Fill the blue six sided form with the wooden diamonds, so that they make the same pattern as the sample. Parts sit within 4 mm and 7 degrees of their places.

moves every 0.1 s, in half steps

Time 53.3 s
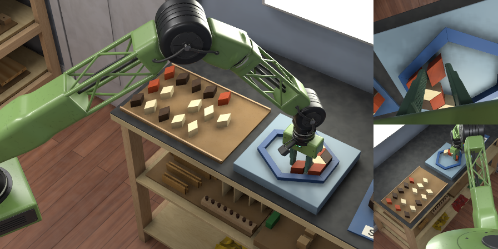C546 R576863556504600498420504560039e492719543

R504484497482502474500
R506498497485500481500
R515502490491500488500
R520500488
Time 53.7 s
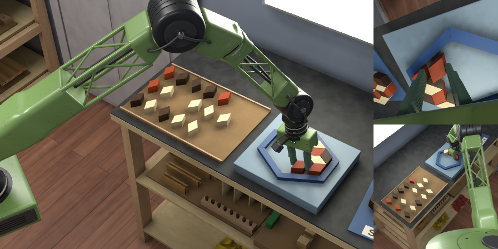C546 R578861555518597487422522559039e489715547

R517500486
R509500491
R504498497
hold
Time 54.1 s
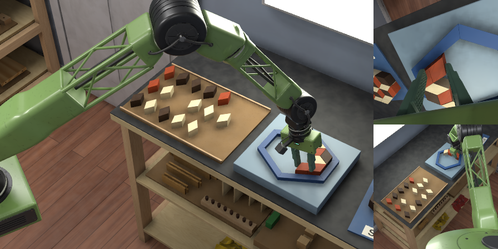C546 R580861553518597486422523559039e490716546

hold
hold
R498484504
R491468509
R473470524503498504500
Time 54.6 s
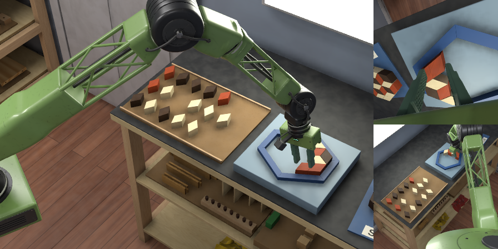C546 R579857554518597486422523559039e488714546

R456488544504494509506
R438498564505492512500
R424498577507490513500
R420498582509490514500
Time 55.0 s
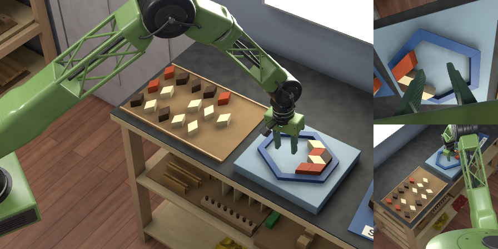C546 R564855569511599492417513554045e483709553

R420502582509490514500
R419502583509488514500
R419500583509488514500
R420502582506490510500
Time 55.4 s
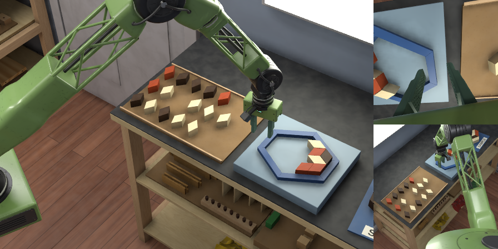C546 R547856587502600498412502547045e477704562

R420502582503490506500
R422504581503490504500
R426512578502488501500
R429526573502488501500
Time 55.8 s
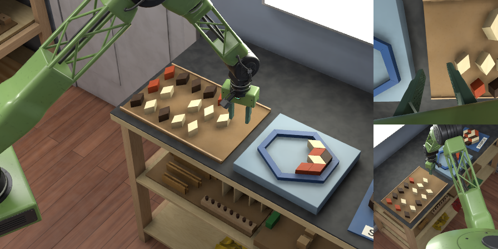C546 R530858605501600500408501540045e469701574

R433536569502490501500
R447536556500492500500
R460528540
R480514521502498501500
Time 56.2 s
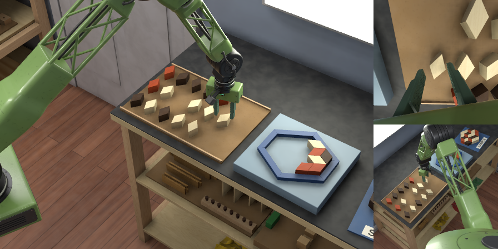C546 R520865616501600500406501535045e466704585

hold
R498500499
hold
hold
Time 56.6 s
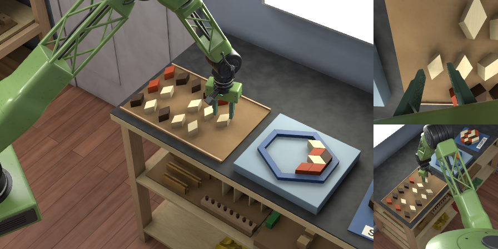C546 R519865616500600500406500535045e466704586

hold
R502516501
R502532501
R502530501
R500516500
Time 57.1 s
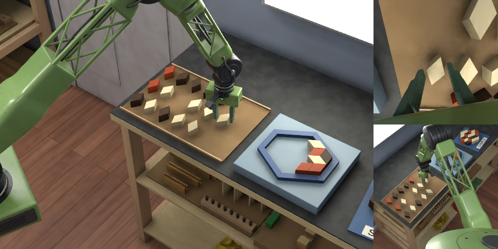C546 R520870616500600500406500535045e468707587

R500506500
hold
R500500500498500499479
hold
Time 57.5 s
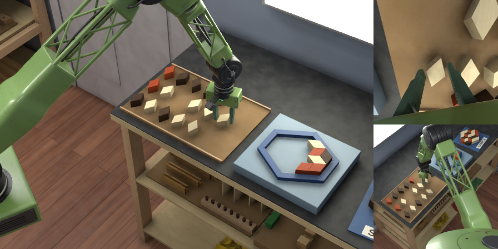C546 R520871616500600500406500535044e468708587

hold
hold
hold
hold
R500496500
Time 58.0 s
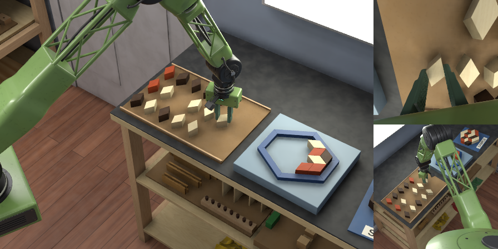C546 R520871616500600500406501535031e468708587

R500472500500500500490
R504444497500502500500
R517436484502512501500
R534446471501522503500
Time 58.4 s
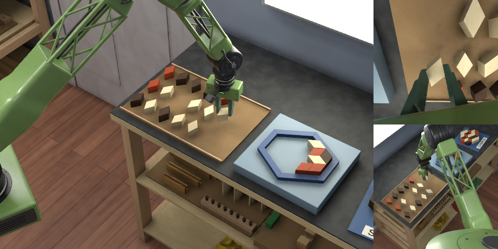C546 R521861615500600500408500539031e465702584

R545454463499530502500
R546458461500534500500
R551474457501536498500
R555488453498538499500
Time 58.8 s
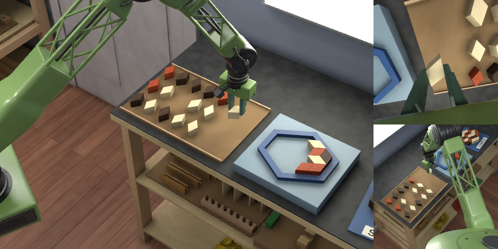C546 R531852606500600500420500560031e467699575

R558496452500538500500
R558498452500538500500
R556500451500536500500
R557502453500536500500
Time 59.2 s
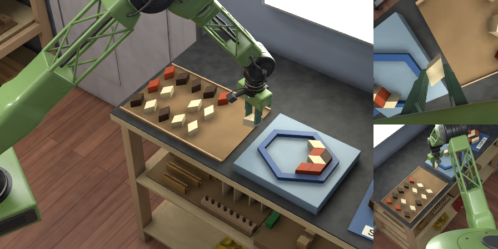C546 R544852595500600500441499581031e473702567

R558500452498536499500
R558500452498536499500
R556502451500538500500
R558502452501538498500
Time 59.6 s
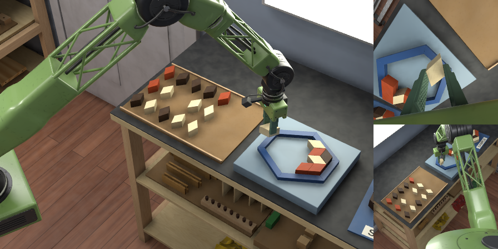C546 R556852585499600500466500594031e479707560

R558498452501536498500
R558498452500536500500
R556502451500538500500
R555504453498536499500
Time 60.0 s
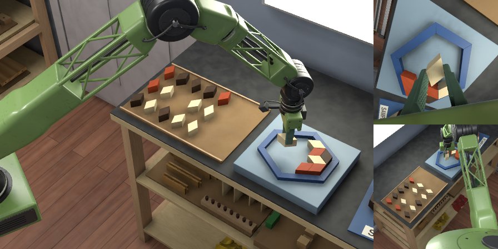C546 R569852574499600500494500600031e485712552

R551504457498530499500
R541508466501524498500
R522506480501514498500
R508500493
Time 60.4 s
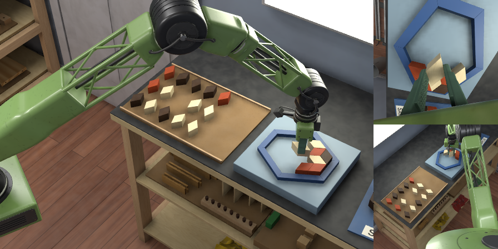C546 R578853566500600500512500599031e490717547

R502500501
hold
R500502500
R500516500502500501500
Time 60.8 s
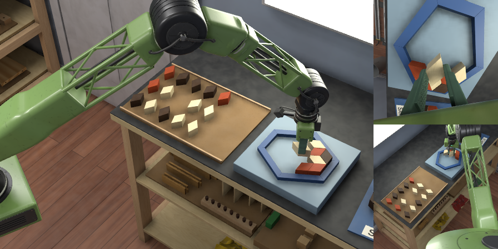C546 R578853566500600500512500599031e490717547

R500532500504498502500
R504536502
R505530503
R504522502
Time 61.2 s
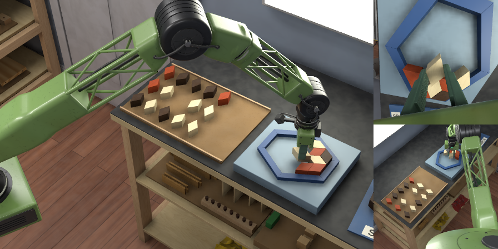C546 R578860566499600502511498599031e493722547

R500518500
R500512500
R500508500500500500510
R500504500500500500508
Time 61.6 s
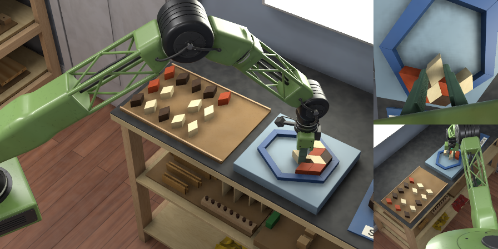C546 R579863566500600502511498599033e494724548

hold
hold
R497498501498500499500
R484490500484500500500
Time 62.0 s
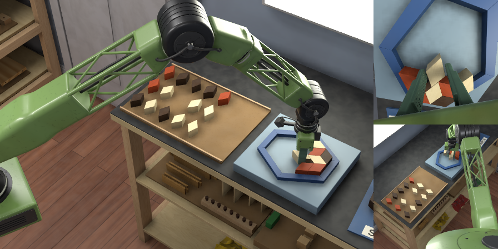C546 R578863566500600501512499599039e493724548

R475482500469502503500
R483486498467502503500
R497498489474500502500
R511502479485500503500
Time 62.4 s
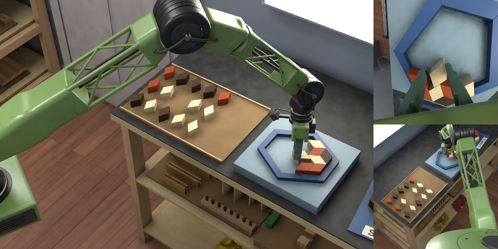C546 R575861565498598481512520597039e492723555

R521502473
R520500476498500499500
R512498486
hold
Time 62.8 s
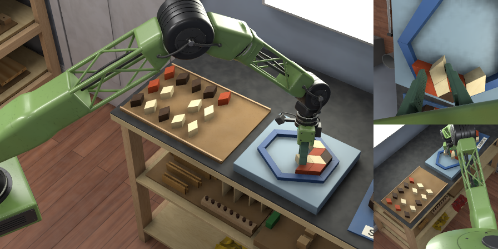C546 R579861561497597478512522597039e494726554

hold
R500500500
hold
R500498500
R501484503
R499470511
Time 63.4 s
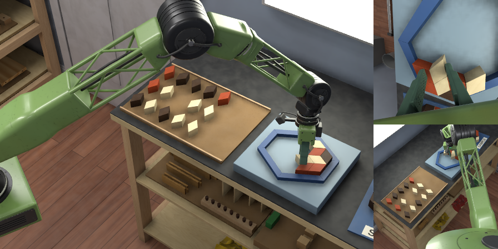C546 R579860561497597478512522597039e493725553

R485472528502498501500
R466486545504496500506
R450496564509494500500
R438498578511492501500
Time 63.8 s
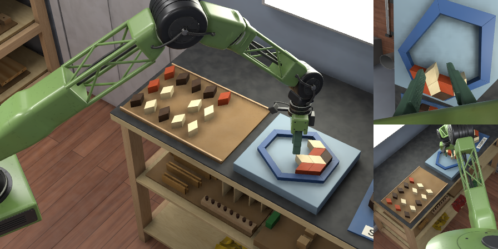C546 R572856570498598481509519598045e488719558

R434500585511492501500
R434502585511492501500
R435500583512492499500
R434498585512492499500
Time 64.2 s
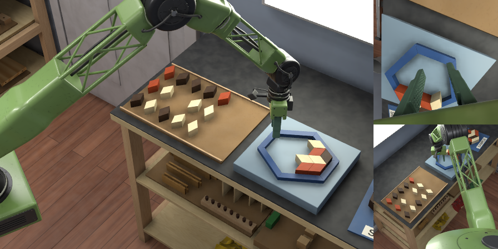C546 R558856589499599489503511599045e481712567

R434500585511492501500
R434500585511492501500
R434500585512492499500
R434500585512492499500
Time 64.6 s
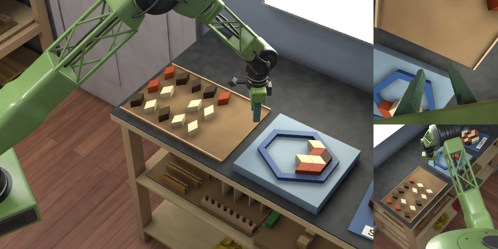C546 R545856606500600496497504600045e473707577

R433500582506492501500
R434500580502492501500
R433500582500492500500
R434502580500492500500
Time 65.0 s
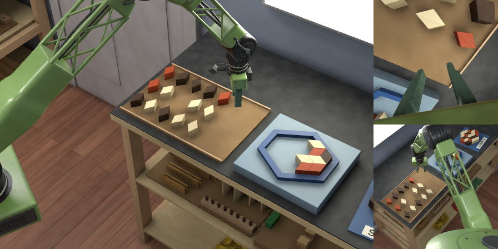C546 R531856624500600500491500600045e464704588

R434506580502492501500
R437514579502492501500
R439526574500492500500
R443536567500492500500
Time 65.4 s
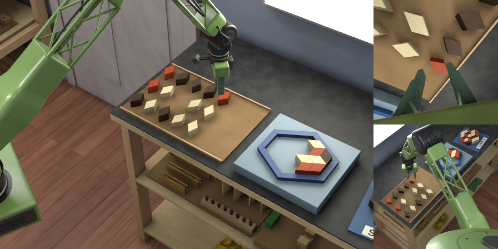C546 R515859644500600500484500599045e457705601

R454536555500494500500
R467526539502496501500
R482512520
R494504506
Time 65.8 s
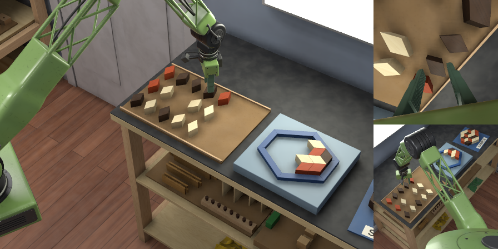C546 R508865653500600500481500598045e454709608

hold
hold
R500518500
R502532501
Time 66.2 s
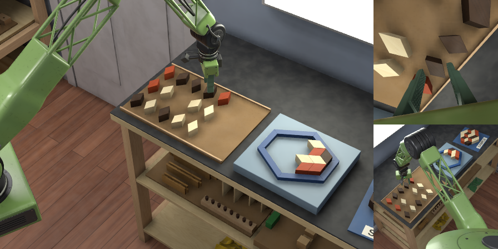C546 R507866653500600501481499598045e455710609

R502530501
R500516500
hold
R500504500
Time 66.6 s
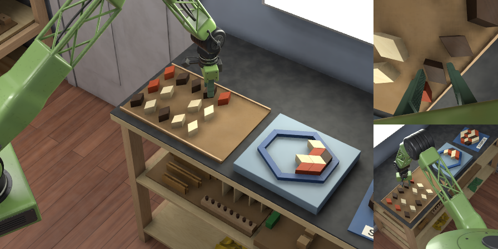C546 R508871653500600500481500598045e456713610

R500500500498500499479
R500500500
hold
hold
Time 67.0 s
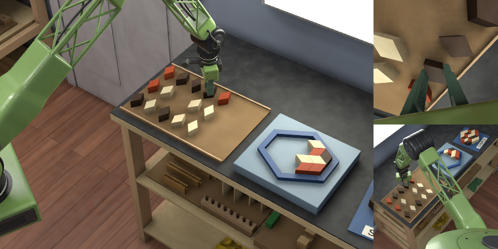C546 R508871653500600500481500598032e456713610

R500496500
R500470500
R504444497500498500490
R519432478500494500500
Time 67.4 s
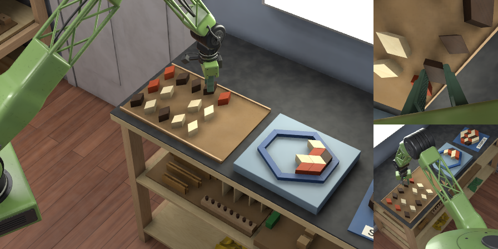C546 R508864653501600500481500598031e454709608

R538436459499488502500
R556448442501484503500
R566460433500480500500
R571480427500480500500
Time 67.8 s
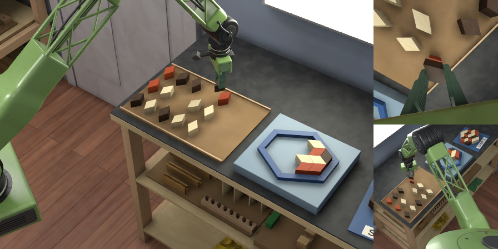C546 R519853641500600500469500595031e457702597

R573494424500480500500
R574500422500478500500
R574500422500478500500
R573500424498480499500
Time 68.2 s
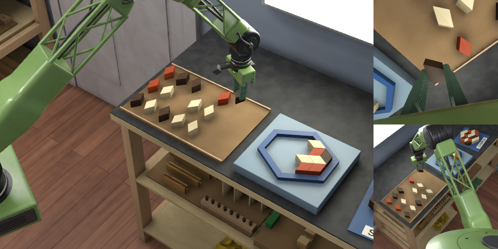C546 R535852624499600500454499589031e466704585

R574502422498480499500
R574500422501480498500
R574498422501480498500
R573500424500478500500
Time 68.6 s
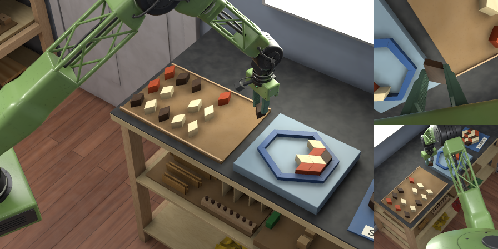C546 R551852606500600500441500581031e475708573

R575502425498478499500
R574502422498480499500
R573498424500480500500
R572500425500480500500
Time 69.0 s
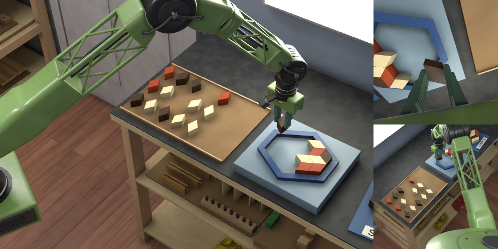C546 R567852589499600500428500570031e484714562

R568502430501482498500
R555506441501486498500
R540506456498490499500
R523508478498494499500
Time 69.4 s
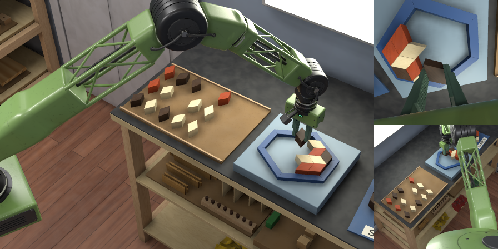C546 R579853576500600500421500561031e490720554

hold
hold
hold
R500520500502500501500
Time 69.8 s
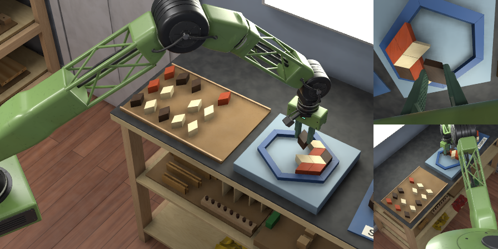C546 R580853575500600500420500560031e490721553

R500538500503498499500
R500544500
R498536499
R500524500
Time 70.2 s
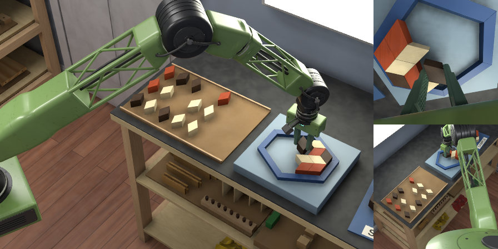C546 R580861575500600501420500560031e493725553

R500514500500500500510
R500504500500500500508
hold
R500500500
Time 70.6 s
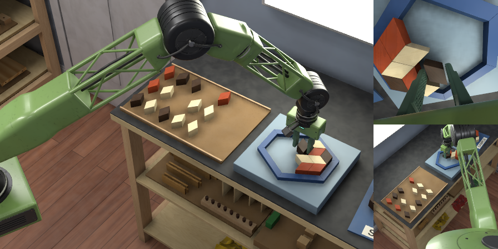C546 R580863575500600501420500560039e494726554

R500498500498500499500
R502490501491502488500
R504482502481502476500
R504484500479500475500
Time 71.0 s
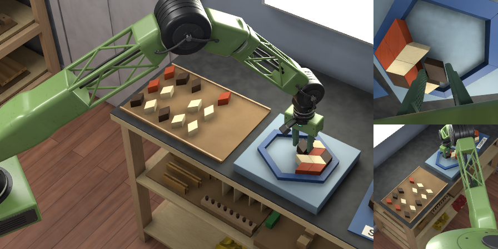C546 R581861575509599494421511560039e491722557

R508498498485500481500
R516504491492500489500
R521498486
R517498489
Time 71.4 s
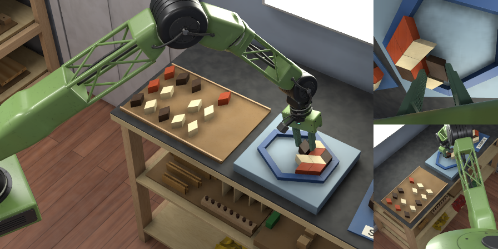C546 R584861574518597487422522559039e490722558

R508502493
R504500497
hold
hold
